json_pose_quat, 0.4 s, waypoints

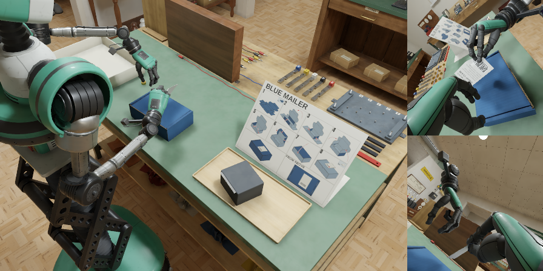R 445 -17 989, 77 46 -45, 39 22 89, 0, tips 14 38 125, 24 45 124, 6 49 123, -10 43 56, -22 42 51. L 484 111 973, 0 0 -100, -20 98 1, 32, tips 15 -23 125, 24 -70 126, 6 -70 125, -10 -40 66, -21 -39 60. Base. Camera -266 -876 1847, 53 47 -71, 66 -75 0
{"right": {"position": [0.445, -0.017, 0.989], "rotation": [0.257, 0.426, 0.737, 0.458], "gripper": 0.000, "thumb": [0.014, 0.038, 0.125], "index": [0.024, 0.045, 0.124], "middle": [0.006, 0.049, 0.123], "ring": [-0.010, 0.043, 0.056], "little": [-0.022, 0.042, 0.051]}, "left": {"position": [0.484, 0.111, 0.973], "rotation": [0.002, 0.103, -0.995, -0.003], "gripper": 0.032, "thumb": [0.015, -0.023, 0.125], "index": [0.024, -0.070, 0.126], "middle": [0.006, -0.070, 0.125], "ring": [-0.010, -0.040, 0.066], "little": [-0.021, -0.039, 0.060]}, "base": [0.000, 0.000, 0.000]}

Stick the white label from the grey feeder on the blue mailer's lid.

{"right": {"position": [0.445, -0.016, 0.983], "thumb": [0.019, 0.050, 0.121], "index": [0.021, 0.041, 0.122], "middle": [0.006, 0.045, 0.121], "little": [-0.021, 0.042, 0.051]}, "left": {"position": [0.484, 0.109, 0.973], "rotation": [0.000, 0.103, -0.995, -0.003], "middle": [0.006, -0.070, 0.126]}}
